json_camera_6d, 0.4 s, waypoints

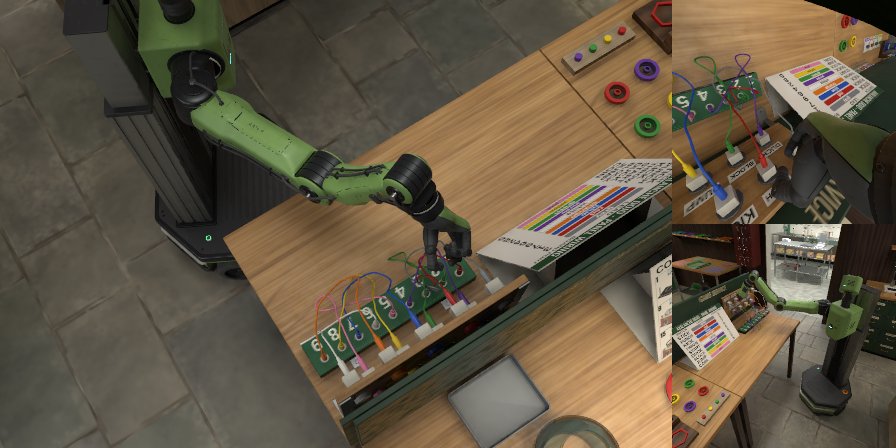R 210 87 1466, 10 97 20, 72 -21 66, 10, tips 18 29 107, 18 64 108, 7 44 73, -10 40 65. Base. Camera 2512, -6 -36 -93
{"arm": {"position": [0.210, 0.087, 1.466], "rotation": [-0.683, -0.076, 0.727, 0.723, -0.213, 0.657], "gripper": 0.010, "thumb": [0.018, 0.029, 0.107], "index": [0.018, 0.064, 0.108], "middle": [0.007, 0.044, 0.073], "ring": [-0.010, 0.040, 0.065]}, "base": [0.000, 0.000, 0.000]}

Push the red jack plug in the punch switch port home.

{"arm": {"position": [0.220, 0.056, 1.464], "rotation": [-0.613, 0.007, 0.790, 0.775, -0.191, 0.603], "gripper": 0.018, "thumb": [0.017, 0.021, 0.107], "index": [0.017, 0.072, 0.107], "middle": [0.007, 0.044, 0.073], "ring": [-0.010, 0.040, 0.066]}, "base": [0.000, 0.000, 0.000]}
